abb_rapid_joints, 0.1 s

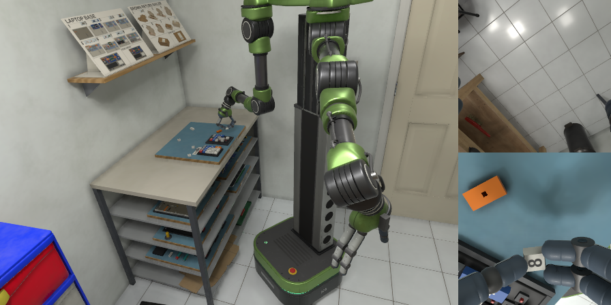R joints 93 -8 99 39 -85 98, 134 -559 60, -1 0 -100, -98 20 1, 11, tips 0 -14 129, 12 14 130, -12 14 131. L joints 50 78 4 -31 -107 -52, 468 760 334, 0 0 -100, -100 0 0, 126, tips 0 75 145, 12 -74 147, -12 -74 147. Torso joints 810. Base. Camera 931 1069 906, -38 -78 -49, -87 48 -10
T_ROB_R: MoveAbsJ [92.6,-8.3,99.2,39.0,-85.1,97.6], vmax, fine, tool0;
T_ROB_R: g_MoveTo 11.5;
T_ROB_R: Set_thumb [0.0,-14.4,128.9];
T_ROB_R: Set_index [11.5,14.3,130.4];
T_ROB_R: Set_middle [-11.5,14.1,130.8];
T_ROB_L: MoveAbsJ [49.7,77.6,3.7,-30.9,-107.4,-52.1], vmax, fine, tool0;
T_ROB_L: g_MoveTo 126.1;
T_ROB_L: Set_thumb [0.0,75.2,145.4];
T_ROB_L: Set_index [11.5,-74.1,146.5];
T_ROB_L: Set_middle [-11.5,-74.1,146.5];
Set_torso [809.9];
Set_base [0.0,0.0,0.0];

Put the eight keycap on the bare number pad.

T_ROB_R: MoveAbsJ [79.4,-16.6,106.3,30.8,-62.8,127.5], vmax, fine, tool0;
T_ROB_R: g_MoveTo 0.0;
T_ROB_R: Set_thumb [0.0,-12.6,127.8];
T_ROB_R: Set_index [11.5,11.9,129.5];
T_ROB_R: Set_middle [-11.5,12.1,129.2];
T_ROB_L: MoveAbsJ [49.7,77.9,3.0,-30.8,-107.1,-52.0], vmax, fine, tool0;
Set_base [-0.1,0.0,0.0];
